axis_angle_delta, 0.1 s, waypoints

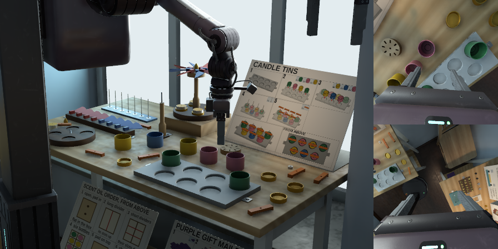R 393 -472 495, 0 0 -100, 0 -100 0, 110. L 478 53 115, 0 0 -100, -54 -84 0, 74. Base. Camera -372 -1287 665, 46 83 -31, 88 -48 0

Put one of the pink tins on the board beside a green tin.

right position: 0.0 0.0 0.0; rotation: -0.60 -0.72 -0.34 0.1
left position: 1.1 7.9 -3.1; rotation: 0.16 0.20 -0.97 0.2
base: 0.0 -0.1 0.0
